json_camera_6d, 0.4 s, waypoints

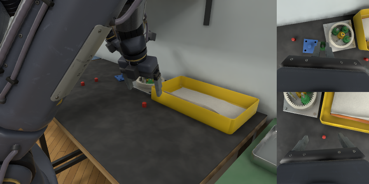R 19 -11 651, 20 71 67, 85 21 -48, 98. L -40 -132 847, 46 70 55, 45 36 -82, 16. Base. Camera 1144, -1 -91 -41
{"right": {"position": [0.019, -0.011, 0.651], "rotation": [0.487, -0.669, 0.562, 0.850, 0.214, -0.482], "gripper": 0.098}, "left": {"position": [-0.040, -0.132, 0.847], "rotation": [0.770, -0.621, 0.149, 0.447, 0.357, -0.821], "gripper": 0.016}, "base": [0.000, 0.000, 0.000]}

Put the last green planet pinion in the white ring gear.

{"right": {"position": [0.018, 0.002, 0.653], "rotation": [0.471, -0.670, 0.573, 0.861, 0.209, -0.464], "gripper": 0.098}, "left": {"position": [0.005, -0.114, 0.811], "rotation": [0.843, -0.536, -0.041, 0.206, 0.392, -0.896], "gripper": 0.000}, "base": [0.000, 0.000, 0.000]}
